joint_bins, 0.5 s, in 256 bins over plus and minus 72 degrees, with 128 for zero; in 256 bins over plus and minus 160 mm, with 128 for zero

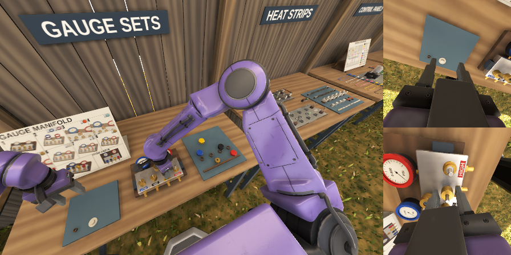R joints 129 2 40 107 -36 -49 153, 420 -22 64, 0 0 -100, -95 -31 0, 39. L joints 127 72 51 121 67 99 -155, 427 305 143, 0 0 -100, 19 -98 0, 50. Torso joints 785. Base. Camera 124 -32 644, 64 -28 -72, -40 -92 0

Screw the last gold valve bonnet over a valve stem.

134 135 133 131 132 119 126 105 128 128 128 128 128 128 128 136 128 128 128 128
